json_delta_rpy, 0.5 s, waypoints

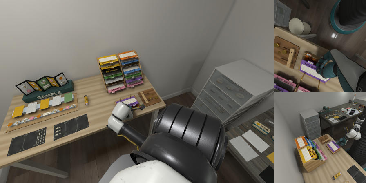R 338 -398 62, 58 -70 -41, -36 22 -91, 0, tips 15 40 124, 24 54 125, 7 54 126, -10 43 56, -22 41 51. Base. Head -55 48. Camera 36 -69 710, 39 -55 -74, -82 -58 0

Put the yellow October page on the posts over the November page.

{"arm": {"position": {"x": 4.4, "y": -1.2, "z": 48.9}, "rotation": {"roll": 0.8, "pitch": -0.2, "yaw": 0.5}, "grip": 0.13, "thumb": {"thumb_x": 0.0, "thumb_y": -6.4, "thumb_z": -0.1}, "index": {"index_x": 0.0, "index_y": 5.0, "index_z": 0.0}, "middle": {"middle_x": 0.0, "middle_y": 6.7, "middle_z": -0.1}, "ring": {"ring_x": 0.1, "ring_y": -2.5, "ring_z": 7.8}, "little": {"little_x": 0.9, "little_y": -2.0, "little_z": 6.6}}, "base": {"forward": 0.1, "left": 0.1, "turn_left": 0.0}}
